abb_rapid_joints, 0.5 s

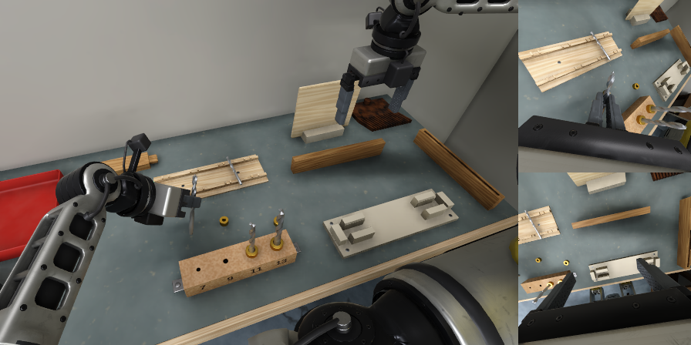R joints 135 17 -112 91 -48 86 -116, 403 -41 237, 0 0 -100, 0 -100 0, 110. L joints 58 91 -58 110 -57 62 -29, 404 316 102, 28 -61 -74, -69 -67 29, 8. Torso joints 362. Base. Camera 31 323 577, 63 -24 -74, -34 -94 3
T_ROB_R: MoveAbsJ [134.7,17.0,-111.7,90.6,-47.5,85.6,-116.5], vmax, fine, tool0;
T_ROB_R: g_MoveTo 110.0;
T_ROB_L: MoveAbsJ [57.6,90.6,-57.6,110.0,-56.8,62.1,-28.9], vmax, fine, tool0;
T_ROB_L: g_MoveTo 7.8;
Set_torso [362.2];
Set_base [0.0,0.0,0.0];

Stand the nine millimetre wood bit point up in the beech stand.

T_ROB_R: MoveAbsJ [134.8,17.0,-111.6,90.5,-47.5,85.7,-116.5], vmax, fine, tool0;
T_ROB_L: MoveAbsJ [60.8,105.0,-77.0,115.4,-16.0,59.3,-88.9], vmax, fine, tool0;
T_ROB_L: g_MoveTo 0.0;
Set_torso [361.2];
Set_base [-0.2,0.0,0.0];
